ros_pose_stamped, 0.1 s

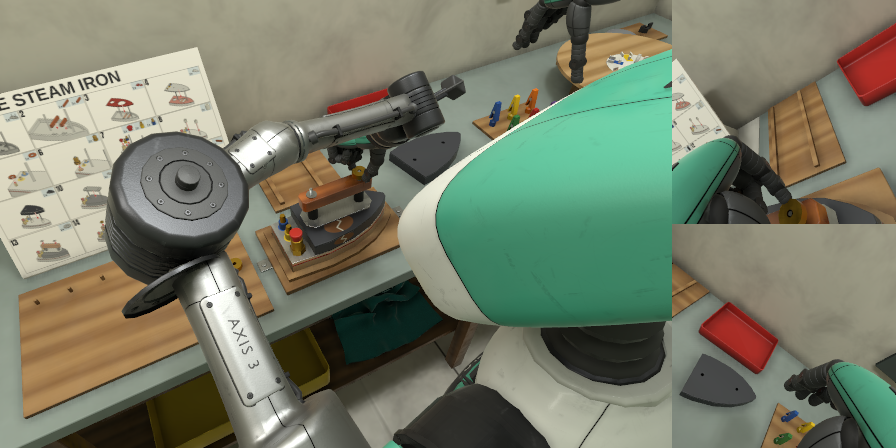R 381 -416 303, 0 0 -100, 98 -20 0, 96, tips 15 -12 123, 21 106 124, 4 106 125, -13 107 122, -28 104 102. L 500 -139 151, 6 0 -100, -100 -2 -6, 10, tips 16 -29 124, 15 -64 125, 6 -44 69, -10 -41 61, -21 -40 55. Base. Camera 73 240 655, 53 -40 -75, -63 -78 -2
right_pose: {position: {x: 0.3813, y: -0.4157, z: 0.3031}, orientation: {x: 0.776, y: 0.631, z: 0.000, w: 0.001}}
right_gripper: {position: 0.0960}
right_thumb: {thumb_x: 0.0149, thumb_y: -0.0120, thumb_z: 0.1231}
right_index: {index_x: 0.0211, index_y: 0.1057, index_z: 0.1242}
right_middle: {middle_x: 0.0039, middle_y: 0.1063, middle_z: 0.1253}
right_ring: {ring_x: -0.0125, ring_y: 0.1067, ring_z: 0.1216}
right_little: {little_x: -0.0281, little_y: 0.1044, little_z: 0.1022}
left_pose: {position: {x: 0.4997, y: -0.1394, z: 0.1511}, orientation: {x: -0.714, y: 0.700, z: -0.019, w: 0.020}}
left_gripper: {position: 0.0095}
left_thumb: {thumb_x: 0.0156, thumb_y: -0.0294, thumb_z: 0.1238}
left_index: {index_x: 0.0152, index_y: -0.0641, index_z: 0.1251}
left_middle: {middle_x: 0.0063, middle_y: -0.0436, middle_z: 0.0690}
left_ring: {ring_x: -0.0097, ring_y: -0.0405, ring_z: 0.0614}
left_little: {little_x: -0.0208, little_y: -0.0399, little_z: 0.0552}
base: {forward: 0.0000, left: 0.0000, turn_left: 0.000}

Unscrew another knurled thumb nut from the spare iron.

right_pose: {position: {x: 0.3815, y: -0.4157, z: 0.3033}, orientation: {x: 0.776, y: 0.631, z: 0.000, w: 0.001}}
left_pose: {position: {x: 0.4999, y: -0.1394, z: 0.1507}, orientation: {x: -0.753, y: 0.658, z: -0.018, w: 0.021}}
left_gripper: {position: 0.0000}
left_thumb: {thumb_x: 0.0166, thumb_y: -0.0443, thumb_z: 0.1198}
left_index: {index_x: 0.0177, index_y: -0.0482, index_z: 0.1201}
left_middle: {middle_x: 0.0063, middle_y: -0.0436, middle_z: 0.0670}
left_ring: {ring_x: -0.0098, ring_y: -0.0406, ring_z: 0.0591}
left_little: {little_x: -0.0208, little_y: -0.0399, little_z: 0.0536}
